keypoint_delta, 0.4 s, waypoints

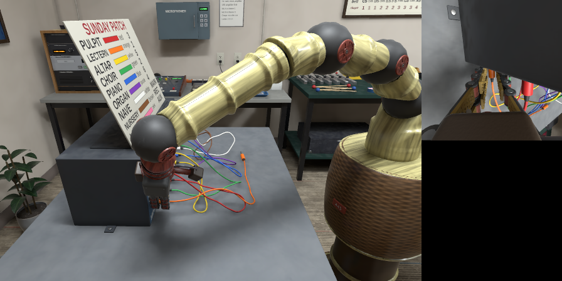R -131 428 567, -12 85 52, 3 -52 86, 19. Base. Camera 494, 0 42 91, 100 1 0

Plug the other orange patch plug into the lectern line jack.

R532430466502508489503495511 B500500500
